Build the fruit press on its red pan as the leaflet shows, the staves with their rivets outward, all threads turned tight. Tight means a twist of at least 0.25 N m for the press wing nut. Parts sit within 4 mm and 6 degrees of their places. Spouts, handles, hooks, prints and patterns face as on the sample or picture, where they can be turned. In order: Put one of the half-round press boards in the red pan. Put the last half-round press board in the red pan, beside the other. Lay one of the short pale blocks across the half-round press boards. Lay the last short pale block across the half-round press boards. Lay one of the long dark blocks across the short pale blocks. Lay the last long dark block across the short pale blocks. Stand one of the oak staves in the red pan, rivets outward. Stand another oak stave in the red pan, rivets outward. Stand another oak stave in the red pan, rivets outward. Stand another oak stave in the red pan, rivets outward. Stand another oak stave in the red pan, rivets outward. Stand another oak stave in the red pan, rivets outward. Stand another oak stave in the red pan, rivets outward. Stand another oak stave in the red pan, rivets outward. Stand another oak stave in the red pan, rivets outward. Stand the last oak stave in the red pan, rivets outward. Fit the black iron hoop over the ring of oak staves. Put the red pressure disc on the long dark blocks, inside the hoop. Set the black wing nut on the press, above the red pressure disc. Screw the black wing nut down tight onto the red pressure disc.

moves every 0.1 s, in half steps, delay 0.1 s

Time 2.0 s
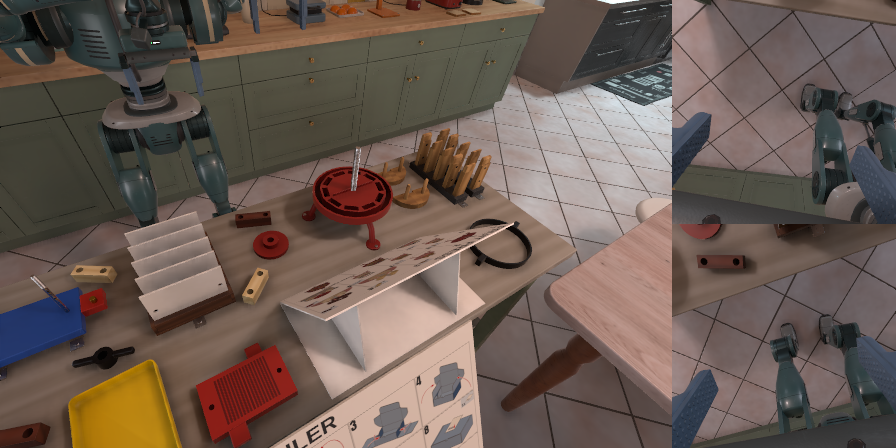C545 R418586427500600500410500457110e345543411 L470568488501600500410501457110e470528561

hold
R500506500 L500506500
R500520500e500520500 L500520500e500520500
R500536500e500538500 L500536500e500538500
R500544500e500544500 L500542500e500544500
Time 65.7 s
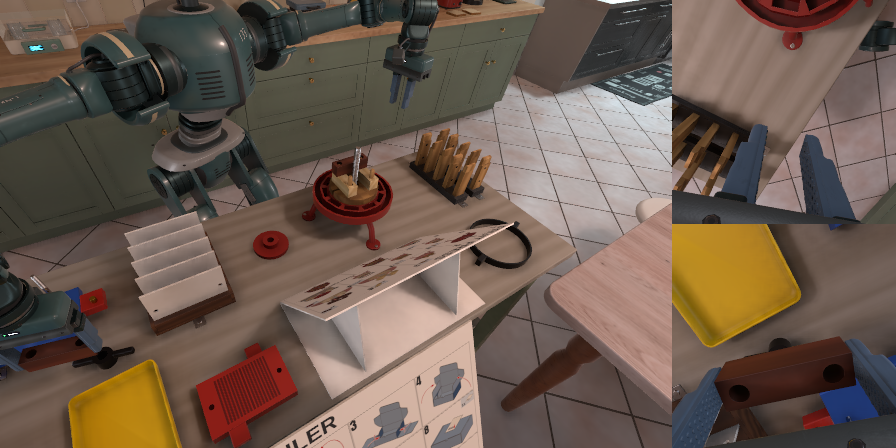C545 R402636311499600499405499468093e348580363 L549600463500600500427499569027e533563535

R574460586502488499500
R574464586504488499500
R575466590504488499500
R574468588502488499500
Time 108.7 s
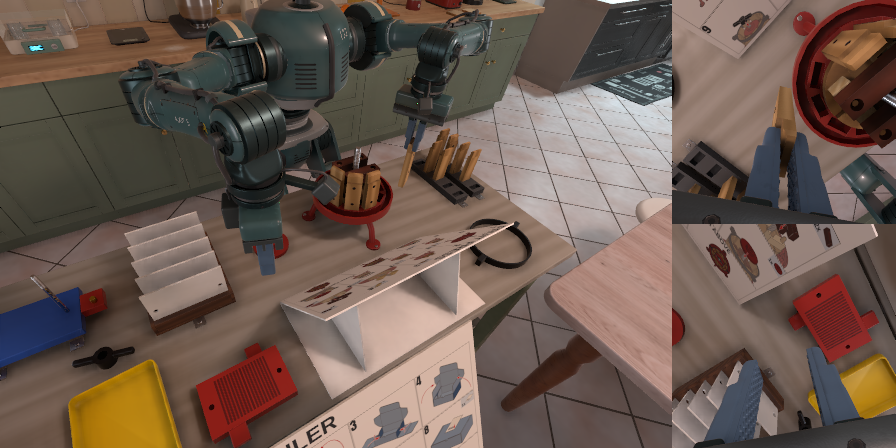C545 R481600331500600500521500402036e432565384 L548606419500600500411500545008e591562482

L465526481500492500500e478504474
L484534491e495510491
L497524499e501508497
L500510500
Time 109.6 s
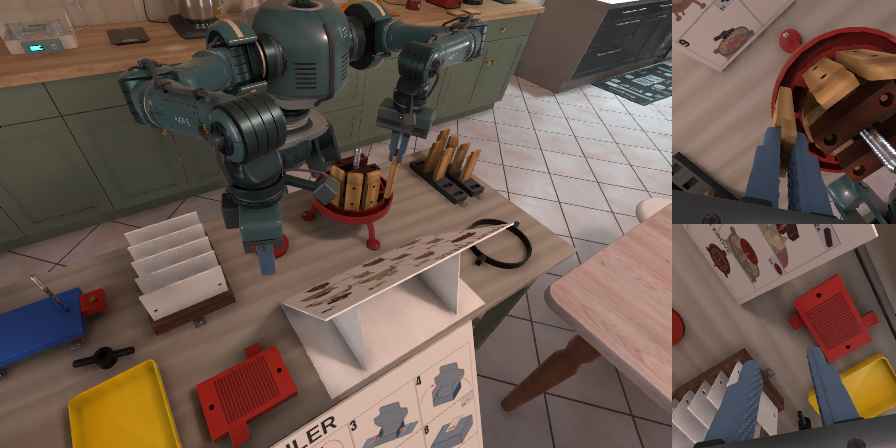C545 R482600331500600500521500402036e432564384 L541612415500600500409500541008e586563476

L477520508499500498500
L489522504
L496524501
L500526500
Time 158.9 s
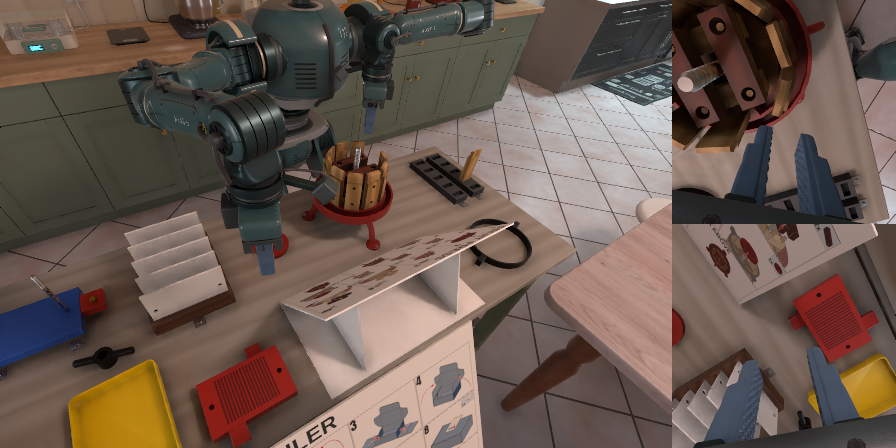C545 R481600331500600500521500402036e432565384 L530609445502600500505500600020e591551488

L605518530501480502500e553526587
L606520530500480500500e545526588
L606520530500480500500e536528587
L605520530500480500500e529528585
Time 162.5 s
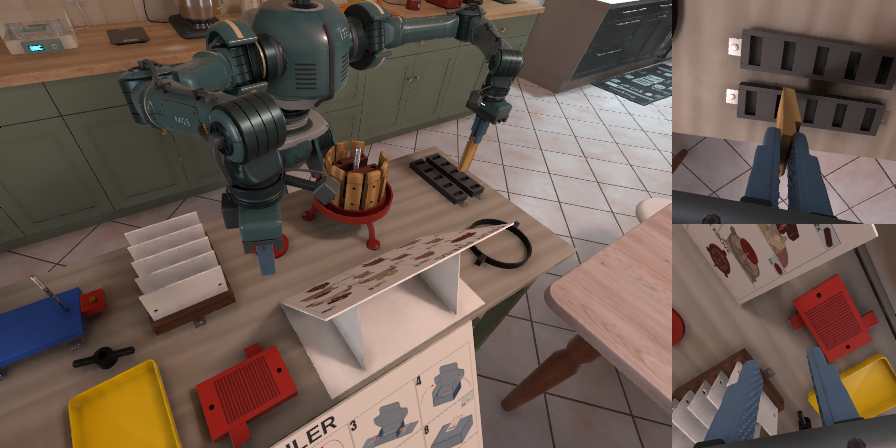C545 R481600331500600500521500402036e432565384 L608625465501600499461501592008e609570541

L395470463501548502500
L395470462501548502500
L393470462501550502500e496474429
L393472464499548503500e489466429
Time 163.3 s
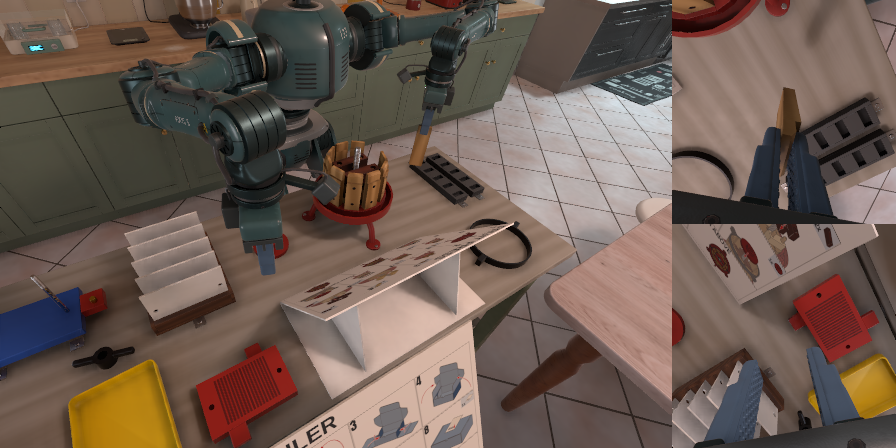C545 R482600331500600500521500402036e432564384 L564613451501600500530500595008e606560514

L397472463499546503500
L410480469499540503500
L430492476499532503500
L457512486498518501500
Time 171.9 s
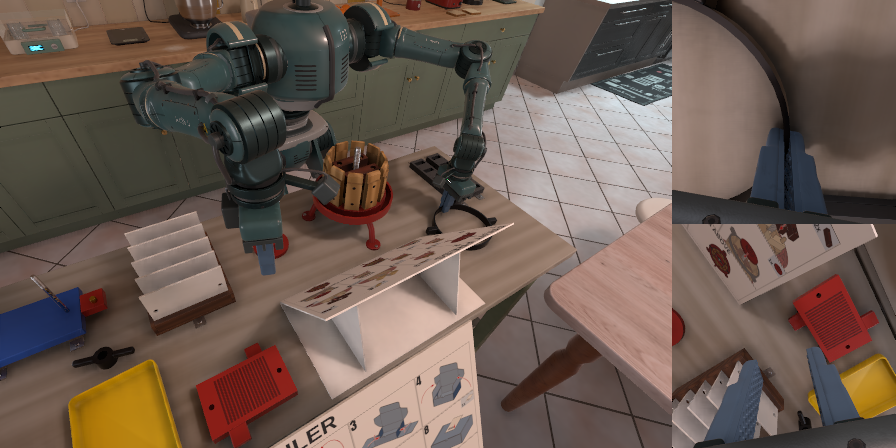C545 R482600331500600500521500402036e432565384 L592668435500600500462500593003e605584504

L500502500500500500515
hold
hold
hold
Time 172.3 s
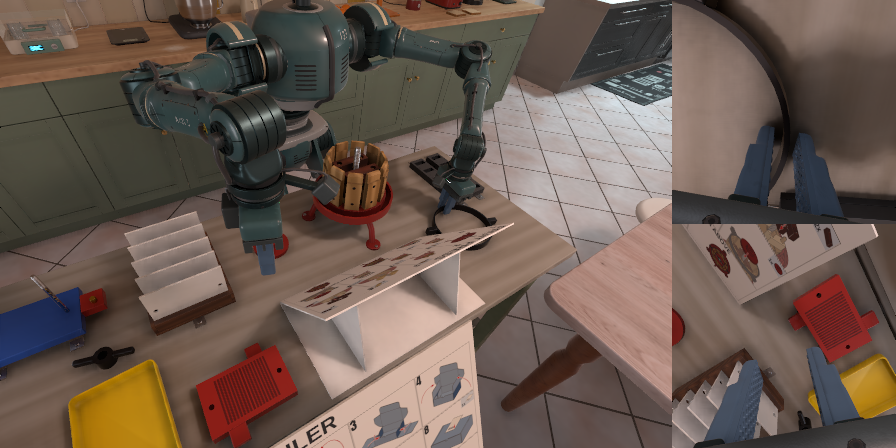C545 R482600331500600500521500402036e432565384 L592668435500600500462500593018e605584504

R503502501 L500496500
R516508514 L500480500
R531516527 L502458499
R551526546 L512440493500502500500
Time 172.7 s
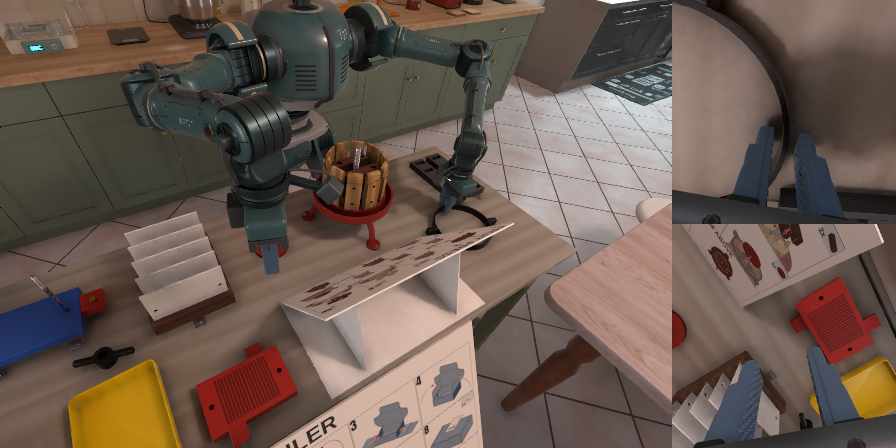C545 R484601332500600500521500402036e432565384 L591665435500600500462500593018e605583504

R569534560 L528434488500506500518
R578540568 L556450478500510500500
R581542571e526508497 L580472469500512500500e495494481
R580542569502500499500 L595490462500516500500e487504464
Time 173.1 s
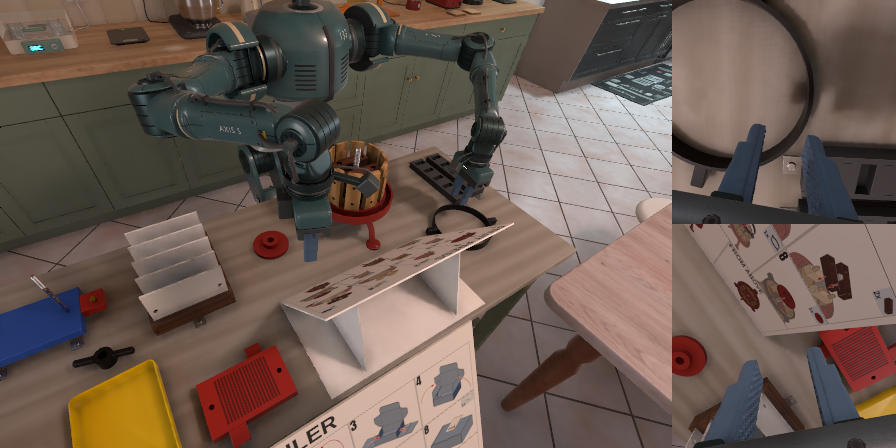C545 R498609345500600499521499402036e434569383 L600654432500600500467500594035e606579505

R580542569 L598498460500516500500e482514451
R580542569 L587508464500514500500
R581542571 L571518472500512500500
R581542571 L543528482499508498500
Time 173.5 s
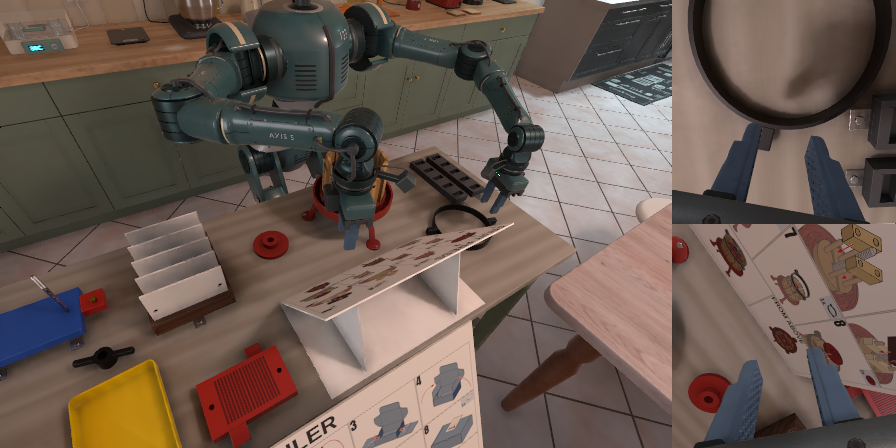C545 R515618360500600500521500402036e443570382 L619654423499600500477499597036e602581496

R581542571 L521534493
R581542571e569510509 L508526497
R580540569
R581542571
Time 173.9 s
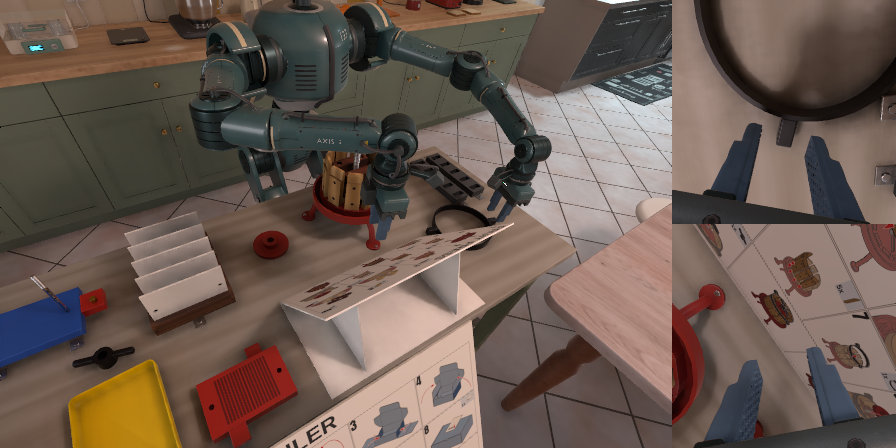C545 R533626374500600500521500402036e456574383 L623659421500600500479500598036e599586490

R581542571
R581542571
R578540570
R581542571e581520541
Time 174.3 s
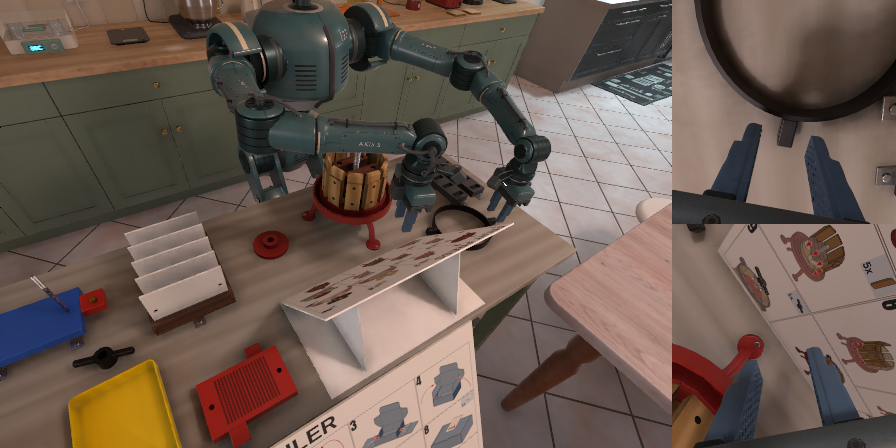C545 R550635389500600501521501402036e472578387 L623659421500600500479500598036e599586490

R581542571e582518549
R578544570498498501500e578520557
R575548566e579526565
R569558560499500498500
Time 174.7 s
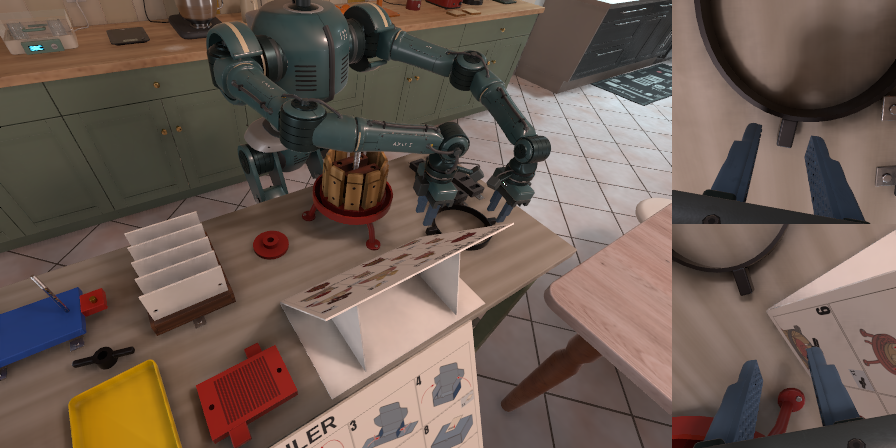C545 R567645404499600500521500402036e490582398 L623659421500600500479500598036e599586490

R556566548
R534562530 L498502501
R518548515
R508526504
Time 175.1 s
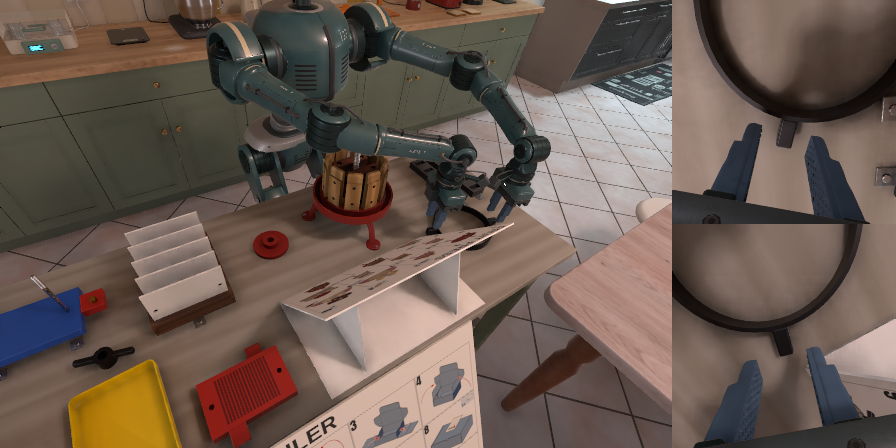C545 R577657413500600500521500402036e502590410 L623659421500600500479500598036e599586491

hold
hold
hold
R499518498500496500500 L503520503500498500500
R501536496500494500500 L506538506500496500500
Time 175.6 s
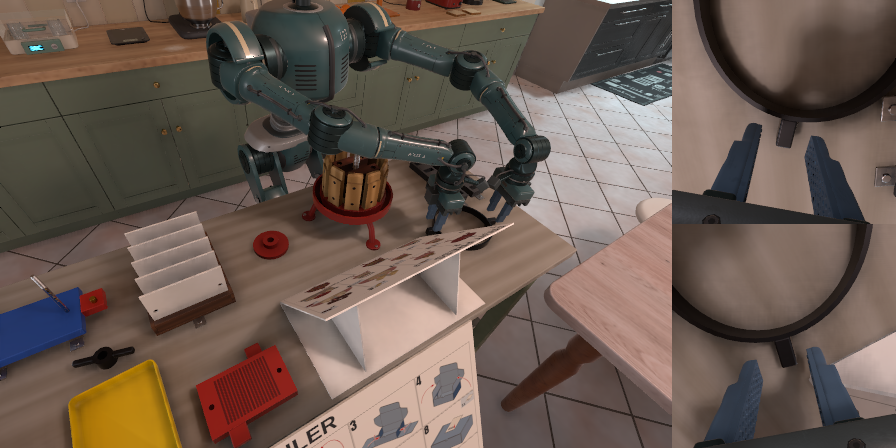C545 R578660413500600500521500402036e503592412 L623659421500600500479500598036e599586491

R501542497 L504546505
R502534499 L501538502
R498522501 L500524500
R500508500
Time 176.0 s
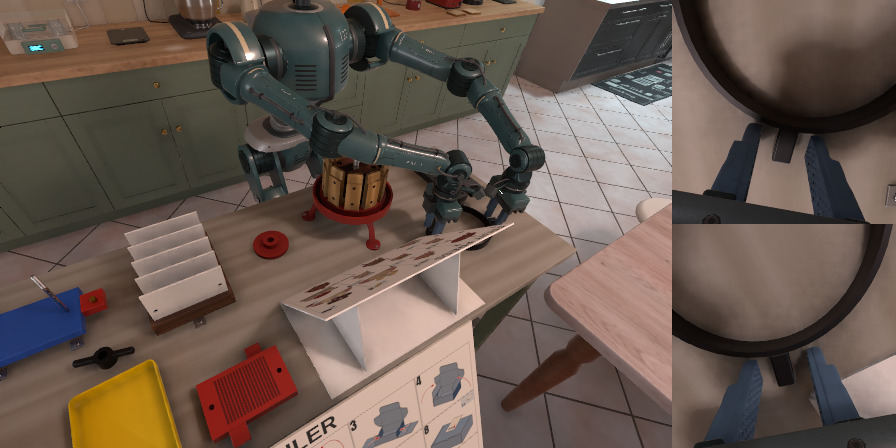C545 R578667413500600501524500403036e504597415 L624667422500600500478500597036e598591490

R500502500
R500500500500500500464 L500502500500500500464
hold
hold
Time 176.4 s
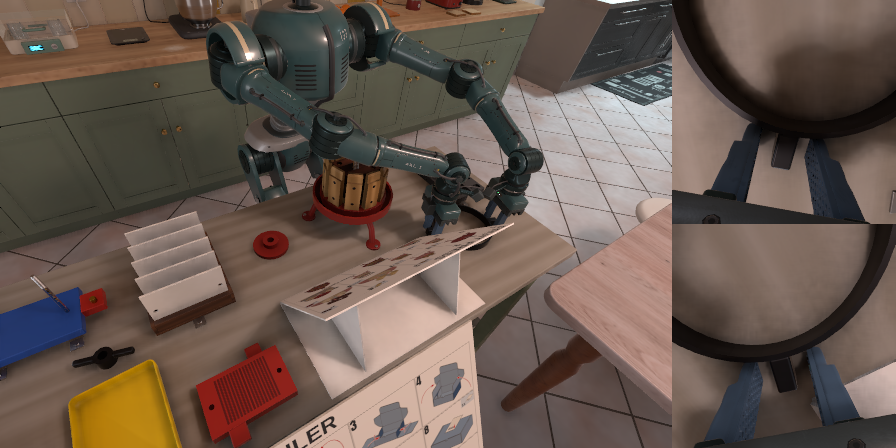C545 R578668413500600500524500403034e504597415 L624668422500600500478500597034e598592490

hold
hold
hold
R500496500 L499498503
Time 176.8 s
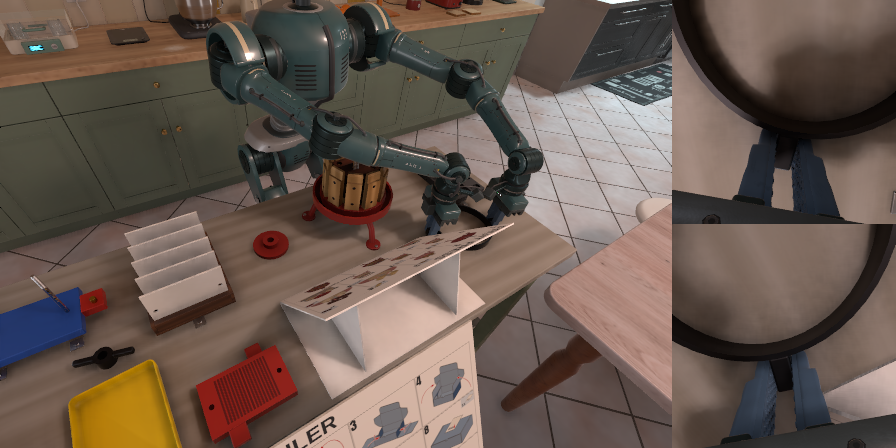C545 R578668413500600500524500403014e504597415 L624668422500600500478500597014e598592489

R500480500 L498480501
R497456499 L497456499
R489430500e486456467 L487430500500500500500e514454516
R479418501500498500500e479446459 L475416503500498500500e515444524
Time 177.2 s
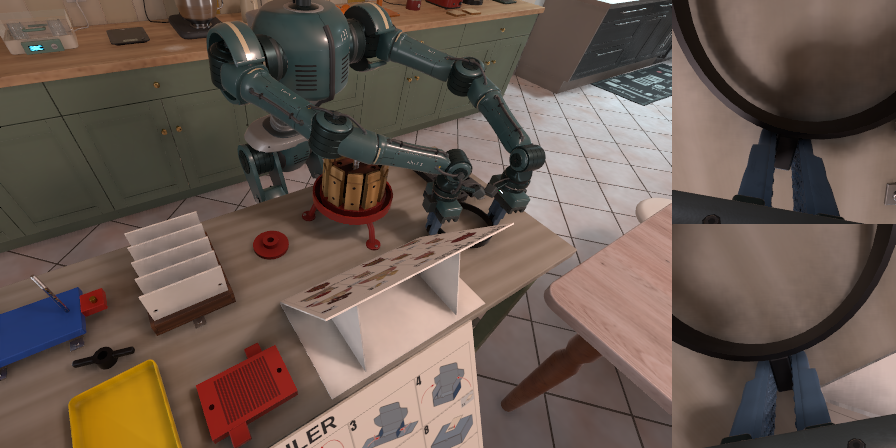C545 R577664413500600500524500403014e503595413 L624664422500600500478500597014e599590491

R466416500500496500500 L462416505500496500500e519446529
R454422502500496500500 L449420506501496502500e513450529
R448426502501496502500 L443424508501494502500e510452528
R446428503501494502500 L441426507499494503500
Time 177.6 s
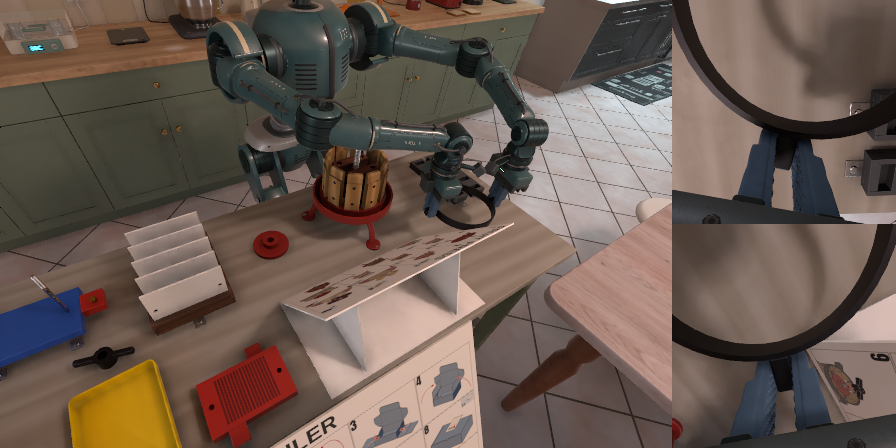C545 R570647413500600500526500404014e496584403 L617647424501600500475500597014e602578497

R446428503501494502500 L439426507499494503500
R444428503503494501500 L437426508499494503500
R446428503503494501500 L437426508499494503500
R446428503501494502500 L438426505499494503500e495456510
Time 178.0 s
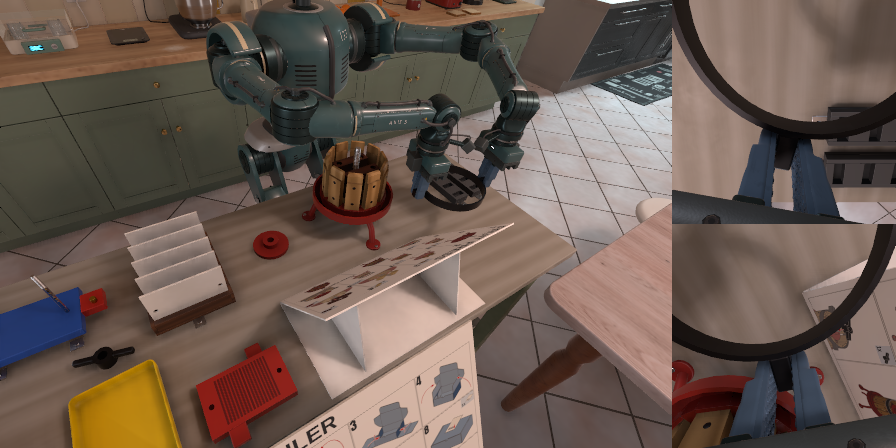C545 R559632413500600500531500405014e485576395 L604632426501600500471500596014e604570501

R444430505500494500500 L436426506499494503500
R440432505502494499500e450460480 L432430507499494504500
R436440504503492501500e448468480 L426438508499492504500
R431448504503490501500e444478480 L420446508499492504500
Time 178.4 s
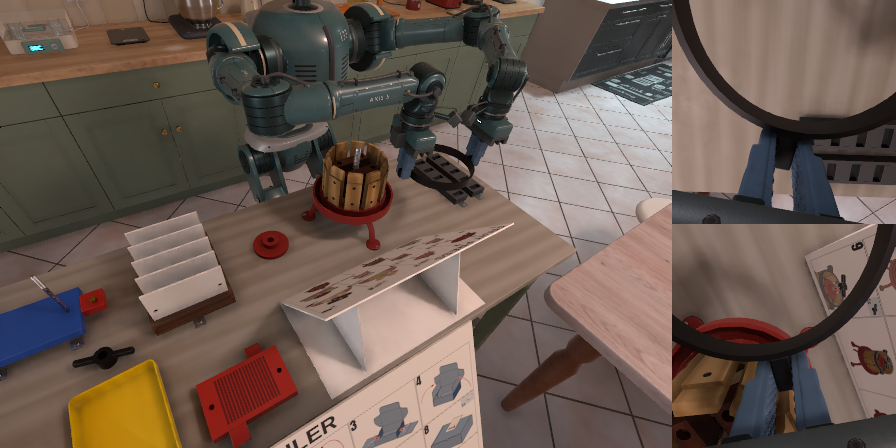C545 R546618413500600500534499406014e475569390 L592618429501600500467500594014e603561503

R425458506502490499500e437484480 L414454508499492503500
R421466505500490500500 L409462507499490503500
R419476506500490500500 L405474509499490503500
R419486506503488501500 L403482509499490504500
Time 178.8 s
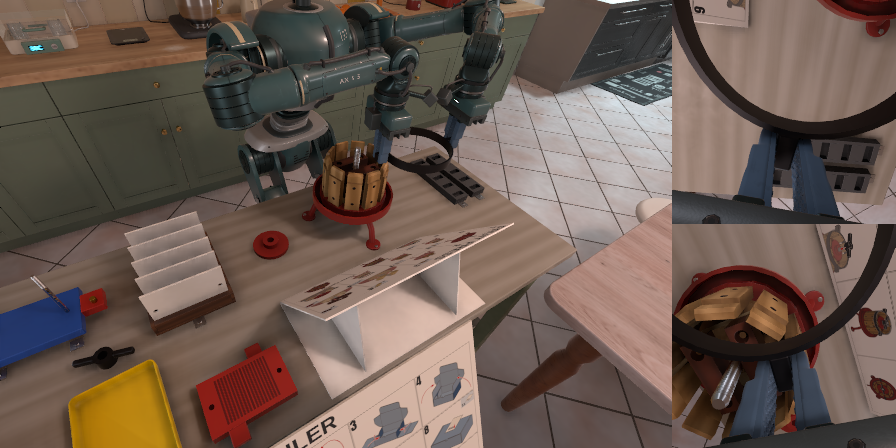C545 R530608413501600500540499408014e461565385 L575609432501600500461500592014e600555503

R417496507503488501500 L403494509499490504500
R417504507501488502500 L403502508499490503500e480482473
R422514507501488502500 L407510508499490503500e476480470
R429518509503490501500 L414516508499490503500
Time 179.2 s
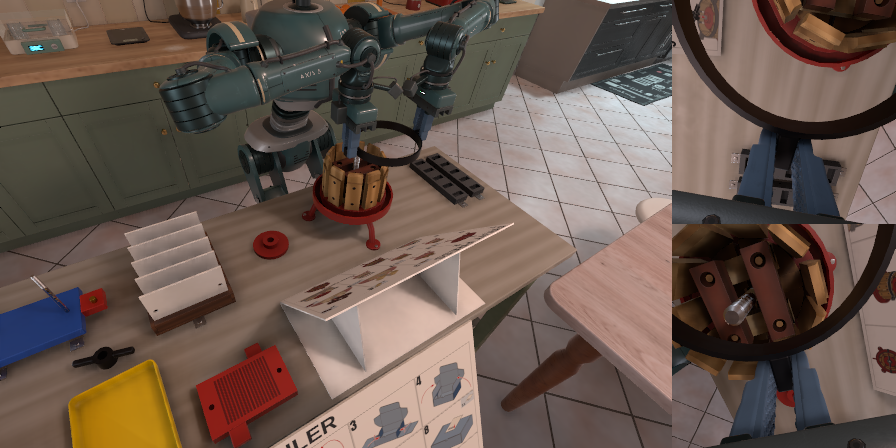C545 R513607414500600499546499411014e445566383 L556608435501600500455500589014e597551498

R448522508503492501500 L433520503499492503500
R470522506500494500500 L459520498499494503500
R491516505 L479514495
hold
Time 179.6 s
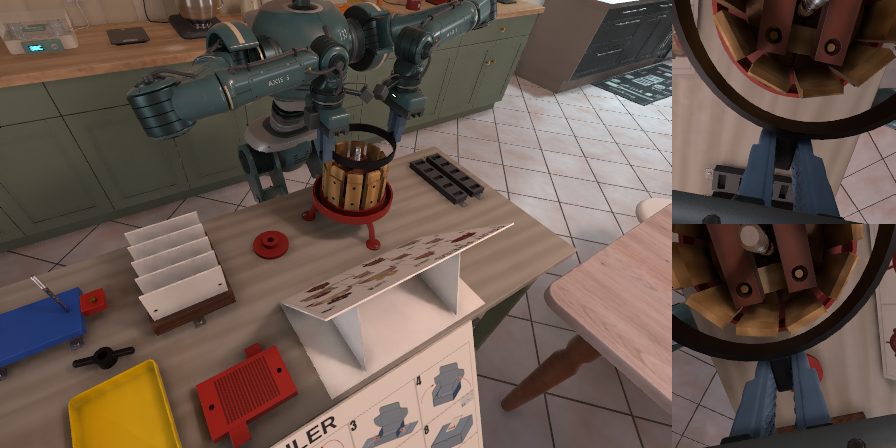C545 R501611414500600500549500413014e433569383 L543612438501600501451500587014e593550493

hold
hold
R503510497500496500500 L491508488499496503500
R501518491 L488518485498494501500
R501522491501496502500 L489522487
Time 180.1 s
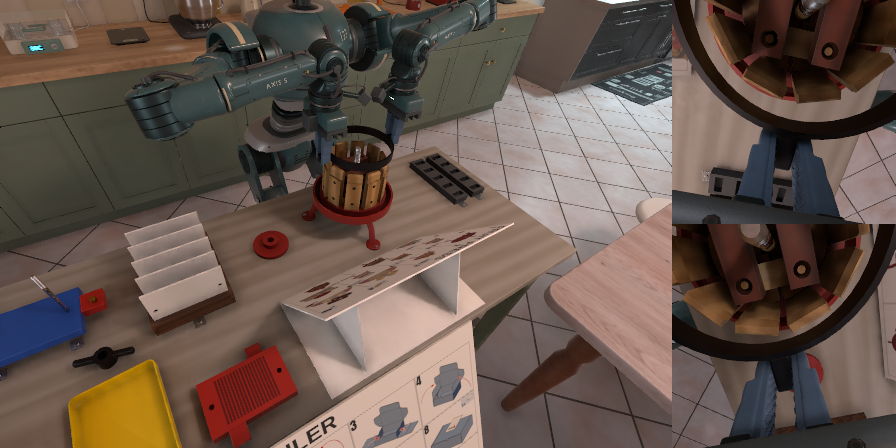C545 R500613414500600500550500414014e433570383 L542613438501600501451500587014e593550492

R504522499 L492520490
R506524504 L495522493
R504526505 L495524493
R506528504 L495526493
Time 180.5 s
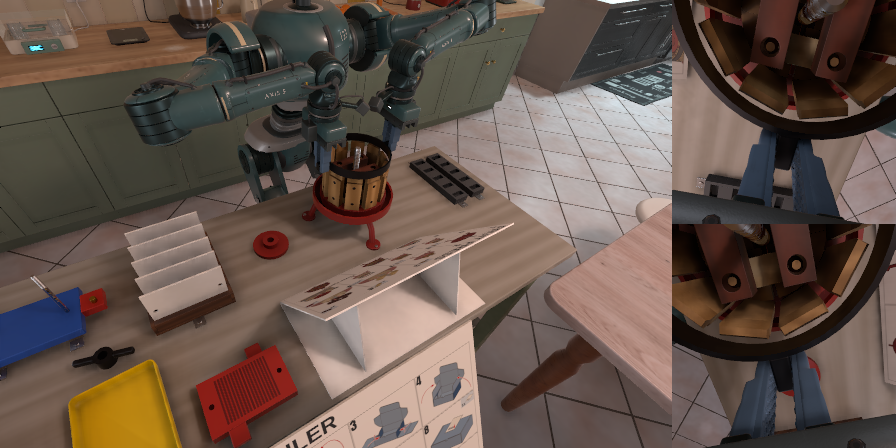C545 R500617412500600500552500414014e431573383 L542618437501600500449500586014e593552491

R506526504 L495524493
R506516504 L495516493
hold
R506510504
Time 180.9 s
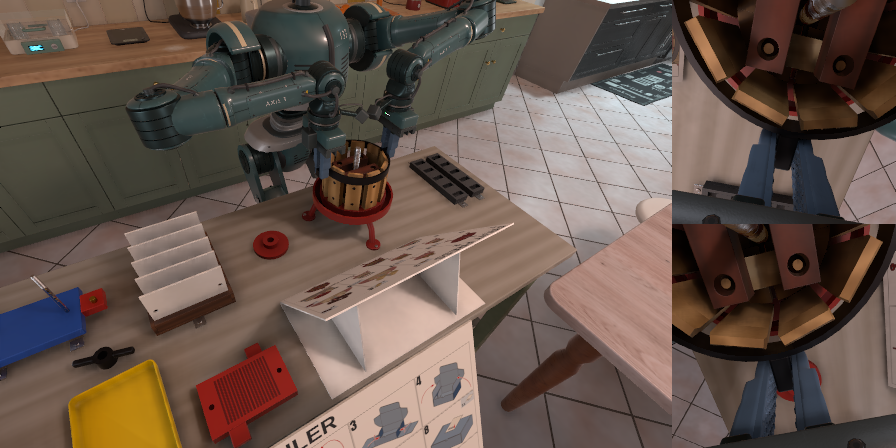C545 R500621412499600499552499414014e432575383 L541622437501600500449501586014e593554490

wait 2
R503506503 L498504494
R503502503504500499514 L499502496499498503514
Re498496501 L499500496
R503502501 L499500496
hold
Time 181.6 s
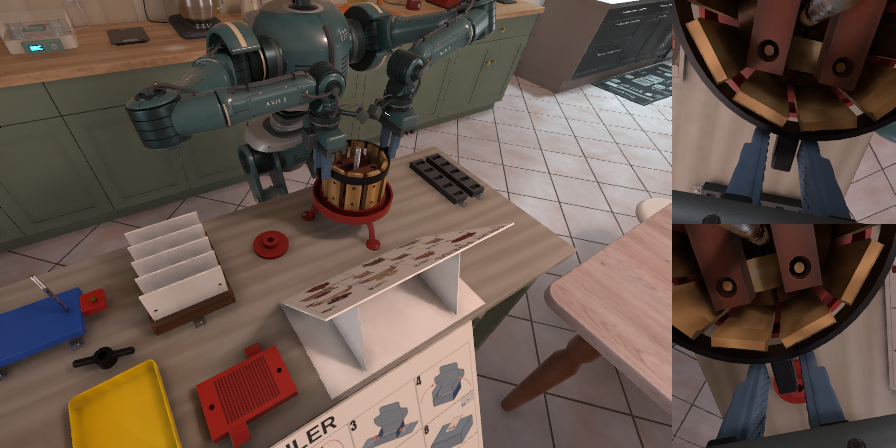C545 R500621412500600500552500414028e431574383 L541622437500600499449501586027e594554490

R500498500500500500500 L499498498
R497482499 L502480499
R494466496500500500532 L507460502e498480511
R484466491 L526442508e505472530
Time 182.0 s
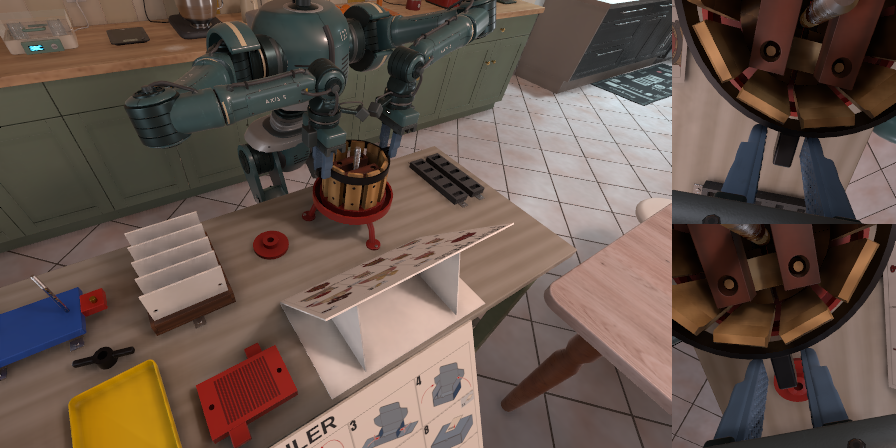C545 R500619412500600500552500414028e431573383 L541619437500600499449501586028e593554490

R471476485 L549436512
R461502480 L576448517
R455530476 L597464522
R453560475 L607474525e531510569
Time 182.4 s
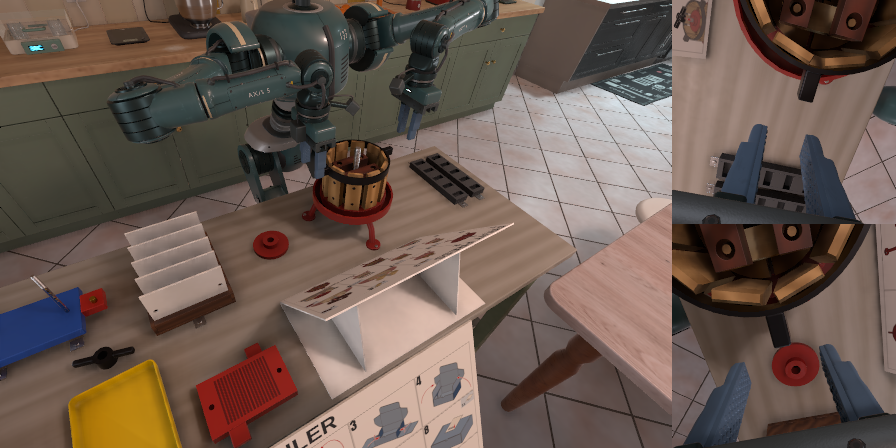C545 R493617409500600500552500414059e424573384 L554608439500600499449501586028e597550499

R452576473 L607476525e524506568
R447586472 L608474527e521508563
R448588474 L605474526500502500500e516510556
R447590472 L607476525
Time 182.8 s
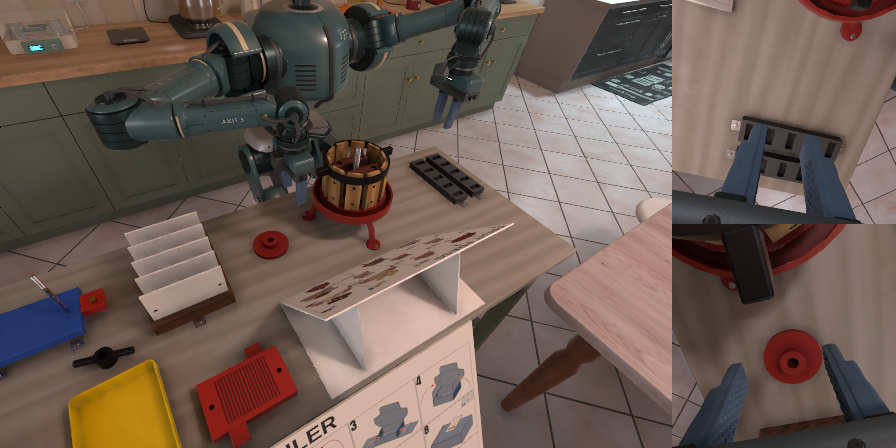C545 R483633403500600501552501414060e411579388 L576602444500600499449500586028e603552514

R447590472 L607476525
R452584473 L591480522
R455578476 L573488518
R468564482 L549504512
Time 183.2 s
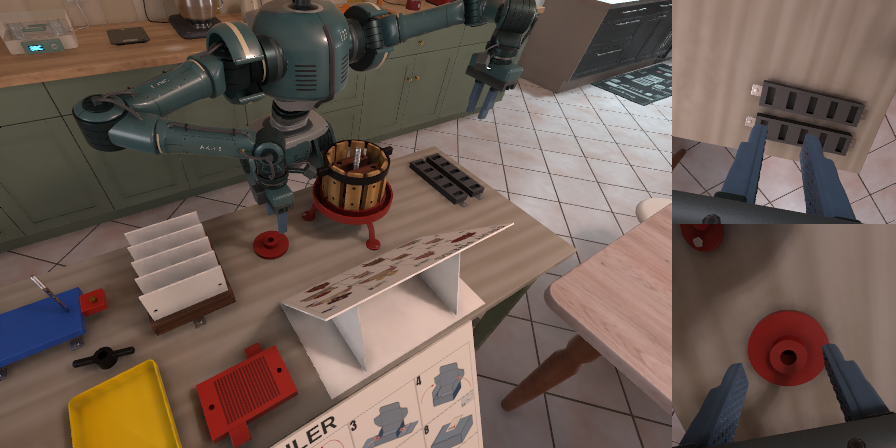C545 R472651398500600501552501414060e399584395 L597597449499600499449500586028e605555523

R482544492 L525516506
R495522498 L509516501
hold
R500500500 L500500500
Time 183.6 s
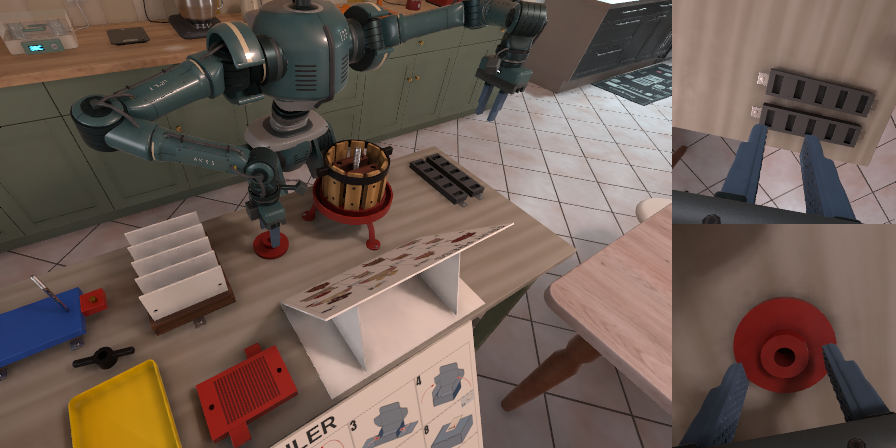C545 R469659396500600501552500414060e396586397 L602599450500600500449500586028e606557525

hold
R500502500
R500514500
R500528500498500501500
R501532497
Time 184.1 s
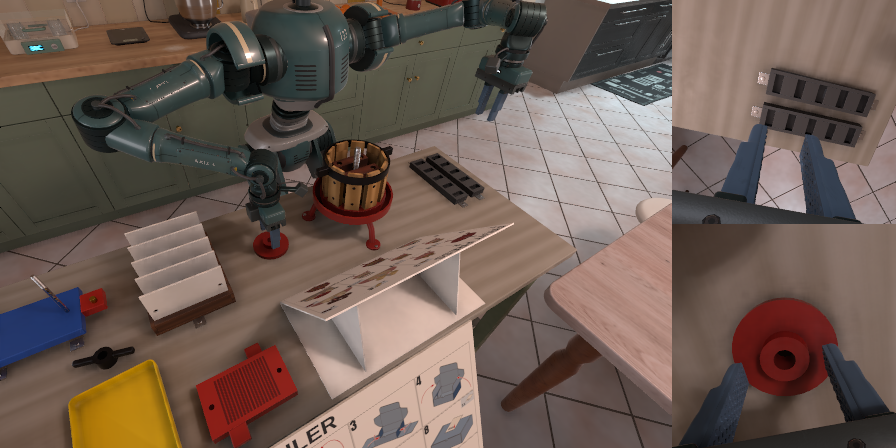C545 R469661396500600500552500414060e396586397 L602599450500600499449500586028e606557525

R502528499
R500518500
hold
R500500500500500500460
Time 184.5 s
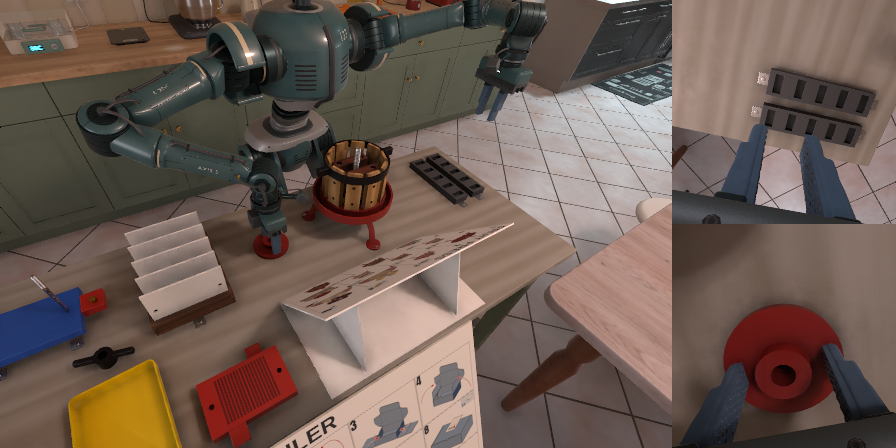C545 R469666396500600500552500414059e398588396 L602599450500600499449500586028e606557525

R500500500500500500460
R500500500500500500460
R498500501500500500460
R499502498500500500460
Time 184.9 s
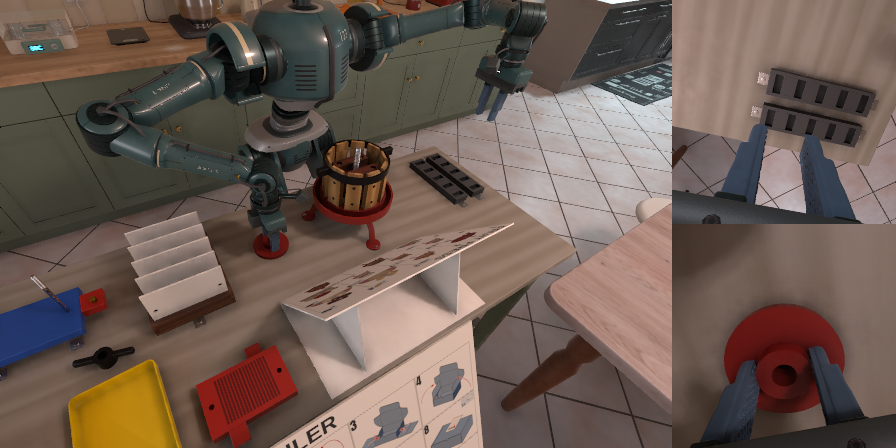C545 R469666396500600500552500414040e398588396 L602599450500600499449500586028e606557525

hold
R500498500
R500480500
R502456499
R511424500
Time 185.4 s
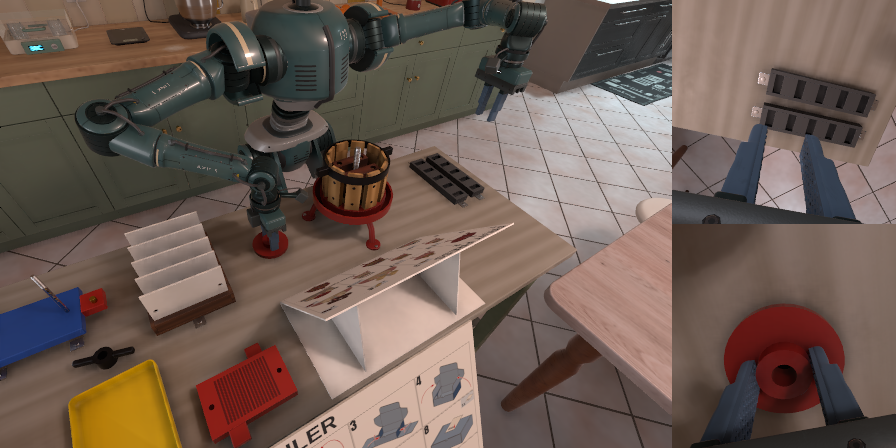C545 R469664396500600500552500414040e397588397 L602599450500600500449500586028e606557525

R518400502e503476497
R530390502e514472486
R541394502e530474478 Le498494501
R549394506
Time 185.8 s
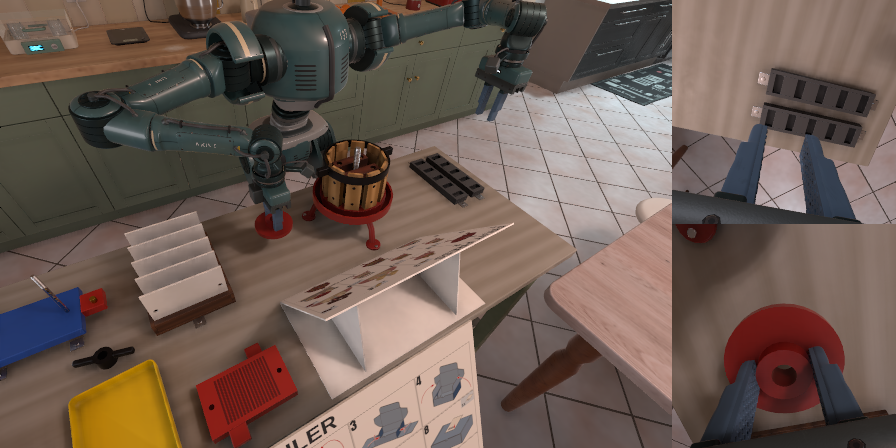C545 R473644396500600500552500414040e398583396 L602599450500600500449500586028e606557525

R551396505502500499500
R553398504
R555398506
R563406509
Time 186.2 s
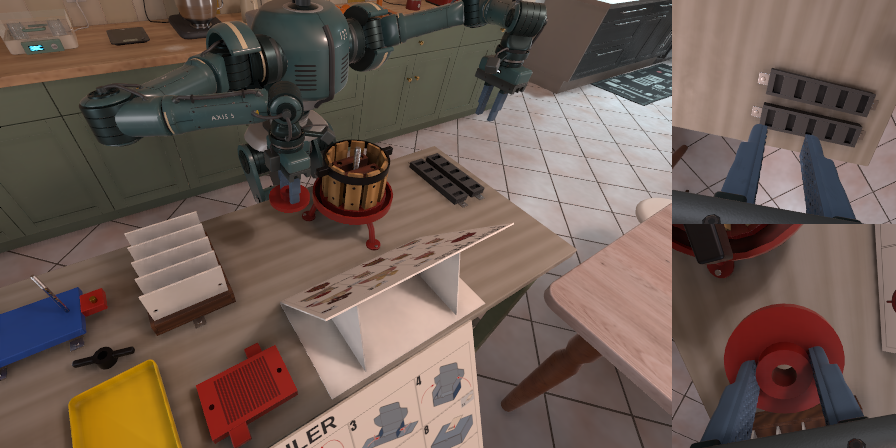C545 R484622397500600500552501414040e408578390 L602599450500600500449500586028e606556525

R575418513e582458475
R592440518e598462477
R602462523e609468484
R604476524e610474492
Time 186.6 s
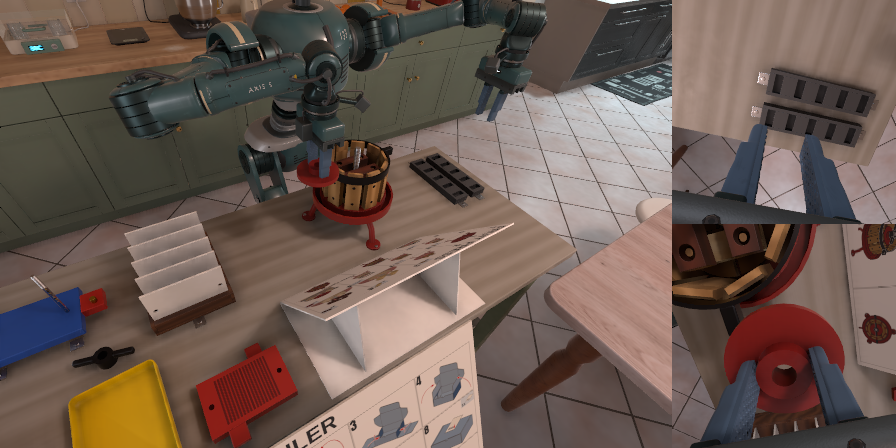C545 R501608400500600501552501414040e426570384 L602599450500600500449500586028e606556525

R605478526e609476501
R604478535497500499500e610476509
R599480543e604476518
R580482550
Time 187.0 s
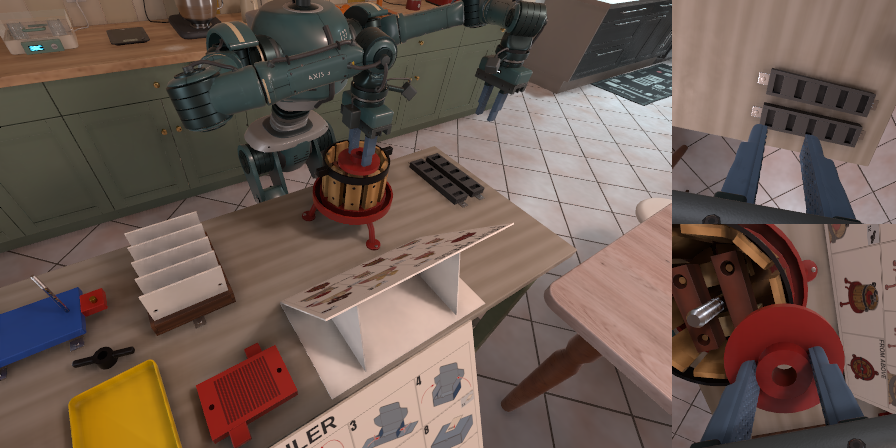C545 R523603406499600500552500414040e450565383 L602599450500600500449500586028e606556525

R554488550
R533502537
R515516518
R505516507
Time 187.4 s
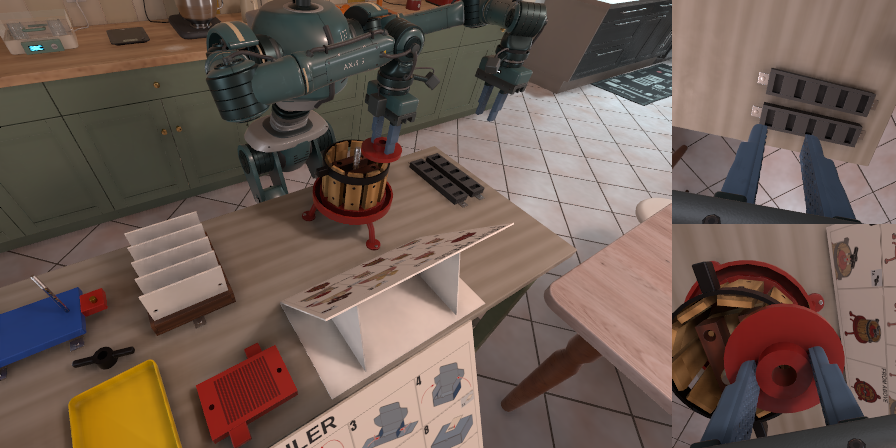C545 R534603415500600500552500414040e465562387 L602599450500600500449500586028e606556525

hold
hold
hold
R484498510
